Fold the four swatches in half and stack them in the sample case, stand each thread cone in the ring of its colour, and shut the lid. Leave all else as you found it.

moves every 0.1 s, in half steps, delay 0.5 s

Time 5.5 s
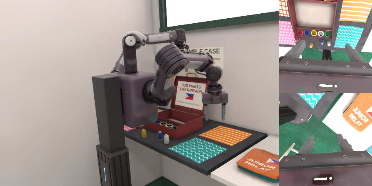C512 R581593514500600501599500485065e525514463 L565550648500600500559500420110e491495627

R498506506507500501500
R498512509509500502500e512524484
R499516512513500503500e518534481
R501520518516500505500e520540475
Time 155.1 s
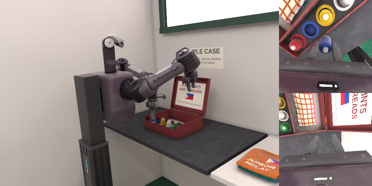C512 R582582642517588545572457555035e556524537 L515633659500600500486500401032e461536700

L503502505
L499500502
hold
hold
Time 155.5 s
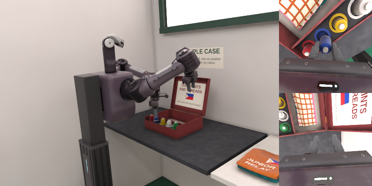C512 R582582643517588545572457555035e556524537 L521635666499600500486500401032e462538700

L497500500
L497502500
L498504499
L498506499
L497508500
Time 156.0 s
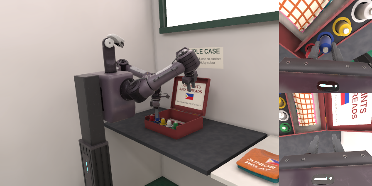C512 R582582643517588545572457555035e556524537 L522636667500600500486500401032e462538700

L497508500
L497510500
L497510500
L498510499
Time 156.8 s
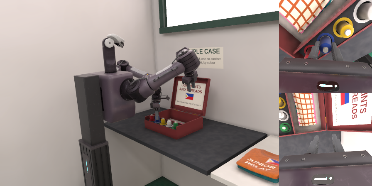C512 R582582643517588545572457555035e556524537 L522639668500600500486500401032e463540700

hold
L497500500500500500510
hold
hold
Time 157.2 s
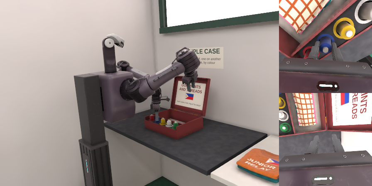C512 R582582643517588545572457555035e556524537 L522641667500600500486500401032e463541700

hold
hold
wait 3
R497494500 L498494499e502492497
R497484500e501486506 L498484499e502482497
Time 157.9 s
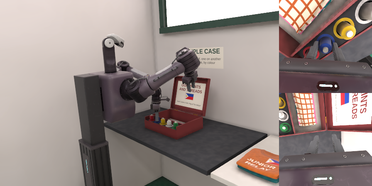C512 R582582643517588545572457555035e556524537 L522642668500600500486500401042e463541700

R496472499e501472506 L497472500e501472498
R496460499e501464506 L496460499e500464500
R496448499e501460506 L496450499e500460500
R497450500e501458506 L497454500e500460500
R497458500e502460507 L497460500e503462500
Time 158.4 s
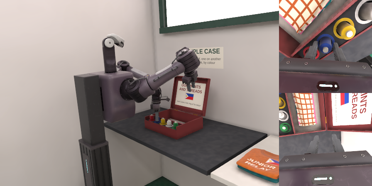C512 R582582643517588545572458555035e556524537 L522641667500600500486500401042e463541700

R497460500e502460507 L498458499e503462500
R498458499e501460506 L500458500e503460500
R497460498e501460506 L497460500e501462498
R496460499e501462506 L496460499e503464500
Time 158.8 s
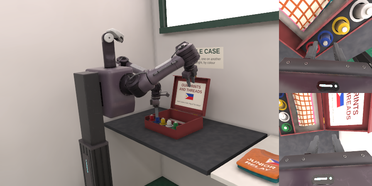C512 R582572643517587545572457555035e556516537 L522631667500600500486500401042e463533700

R494462501e502462507 L497462500e503464500
R497460500e502462507 L497462500e503462500
R497460500e502462507 L497460500e503462500
R497462500e501462506 L498462499e503464500
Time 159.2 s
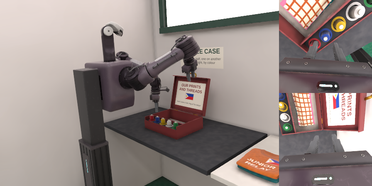C512 R583563643517588545572457555035e556507538 L522622667500600500486500401042e463524700

R496470499e503466505 L498472499e504470498
R496484499e503478505 L497486500e506482499
hold
hold
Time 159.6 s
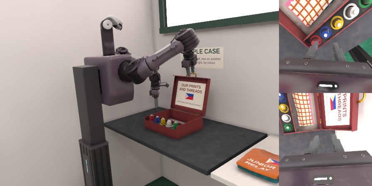C512 R582554643517588545572457555035e556496537 L522613667500600500486500401042e463513700

hold
R497496500 L496496499
R497496500500500500495 L496496499498500499540
R498496506 L493496505498500499540
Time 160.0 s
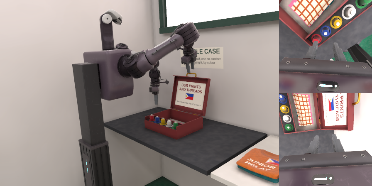C512 R582550642517588545572457555035e556491537 L522609667500600500486500401042e463508700

R498496516 L490496513500500500540
R499496530501500498495 L485496522500500500540
R501494541502500497500 L480494532500500500540
R502492552504500495497 L477492543500500500540
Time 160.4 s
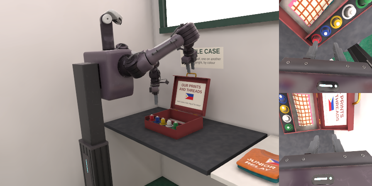C512 R583550643517588545572458555035e556491537 L522609667500600500486500401042e463508700

R504492559504500495500 L473490550
R504494562501500496500 L471490553e465492516
R507494562502500494500 L471490553e463490514
R509496560504500495500 L473492553e467494512
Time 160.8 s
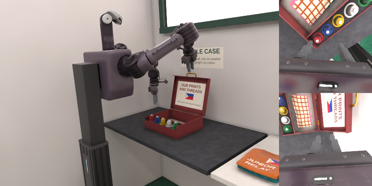C512 R583549648518587546572457555025e557490543 L520608672500600500486500401082e459508702

R510496559504502495500 L476492553500498500500
R511496557504502495500 L476492553
R512496556504500495500 L476492553
R511500554504500495500 L478494554
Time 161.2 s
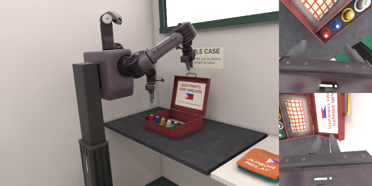C512 R585548662521586547570453554022e556489555 L514607684500600500486500401110e450506706

R512504553504500495500 L479494552
R513510551504500495500e486512560 L481492554
R516516551504500495500e483516560 L481492554
R514524550504500495500 L482494555e486496502
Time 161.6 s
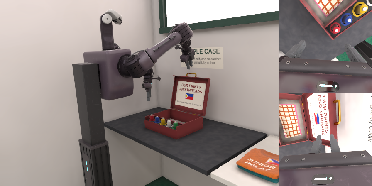C512 R588548674523584549569450553022e555489565 L510605694500600499487499401110e444506708

R516532548504500495500 L482494555e492496501
R515532542 L486494550e494498501
R514530534502500497500 L488496541
R511522524502500497500 L492496529
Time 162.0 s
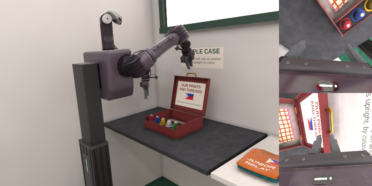C512 R591551688526582551567447551022e552492580 L505604708500600499487499401110e436506711

R507514513502500497500 L494494521
R503508505 L495496509
L497498500
hold
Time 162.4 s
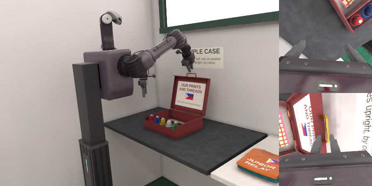C512 R594557698528581552566444551022e549496588 L502604719500600499487499401110e433505711

hold
hold
hold
hold
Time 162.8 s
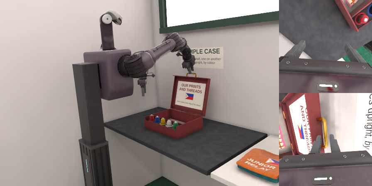C512 R596560702529580553565443550022e548500593 L501603723500600500487499401110e432505711

R500500490 L501496493
hold
hold
L500498497
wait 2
R500502497
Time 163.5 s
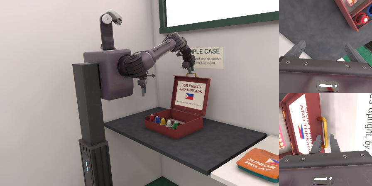C512 R596561701529580553565443550022e548500593 L501603723500600499487499401110e433505711

R503506500
R505510504
R505514507
R505514507
R503512505503502500500
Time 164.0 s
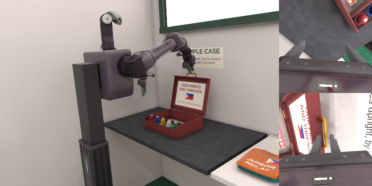C512 R596561701529580553565443550022e548500593 L501603723500600500487500401110e433505711

R503512502
R503510500
R501504498500500500500
hold
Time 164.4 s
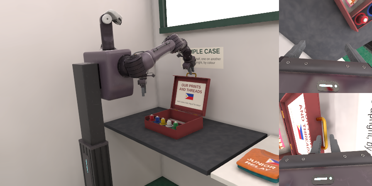C512 R598563703529580553565443550022e547503596 L501603723500600500487500401110e433505711

hold
hold
hold
R499498494500500500495
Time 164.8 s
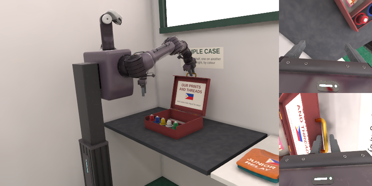C512 R599566705529579553565442549022e547505598 L501603723500600500487500401110e433505711

hold
hold
hold
R497498495500500500495
R497498495500500500495
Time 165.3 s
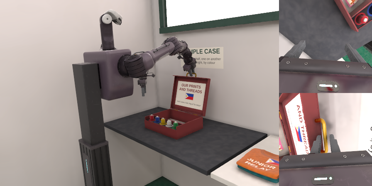C512 R599566705529579553565443549022e546505598 L501603723500600500487500401110e433505711

R498498493500500500495
R499498494500500500496
hold
R501498496501500498497
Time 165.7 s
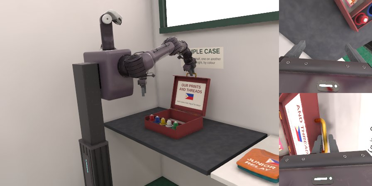C512 R599566705529579553565443549015e546505598 L501603723500600500487500401110e433505711

hold
hold
hold
hold
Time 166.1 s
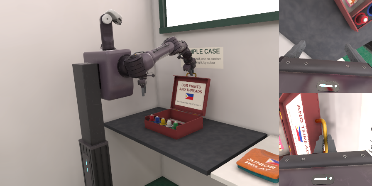C512 R598566705529580553565443550010e546505598 L501603723500600500487500401110e433505711

R495496491
R487494484500500500500
R477490477
R468488470
R460488463
R454488461
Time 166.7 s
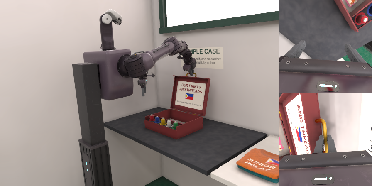C512 R598566705530579553565443549010e546505598 L501603723500600500487500401110e433505711

R451490459e512478466
R449492458e510480465
R448496456e510486465
R446498455e509488466
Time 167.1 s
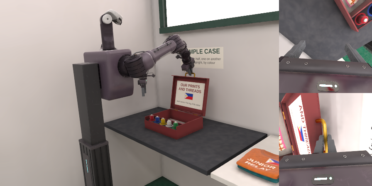C512 R593564701530579553565442549010e551500589 L501603723500600499487499401110e433505711

R446502455e508490471
R446506455e507494472
R448510456e507498475
R448512456e507500478
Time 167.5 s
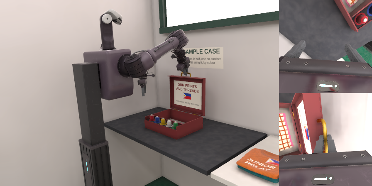C512 R582563693530579553565442549010e554496580 L501603723500600499487499401110e433505711

R449516458e505498481
R449518458
R449522458
R453524460
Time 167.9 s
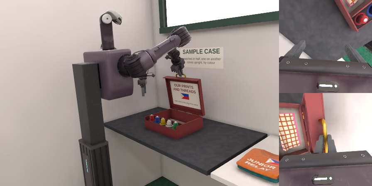C512 R570563684530579553565442549010e555493572 L501603723500600499487499401110e433505711

R453528460
R453530460e502504497
R454534461e503504500
R457536464e505508504
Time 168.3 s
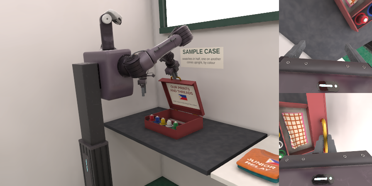C512 R560567676530579553565442549010e556493568 L501603723500600500487499401110e433505711

R460536466e505512507
R464534469e504512508
R470530474e503512510
R476526479e503510510
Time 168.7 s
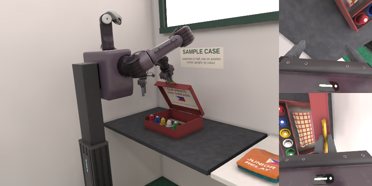C512 R550573668530579553565442549010e557493566 L501603723500600500487500401110e433505711

R482520484
R487514487
R492506491
hold
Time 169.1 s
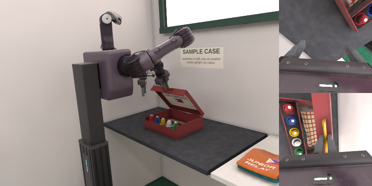C512 R541581661530579553565442550010e558495567 L501603723500600500487499401110e433505711

hold
hold
hold
R500498497
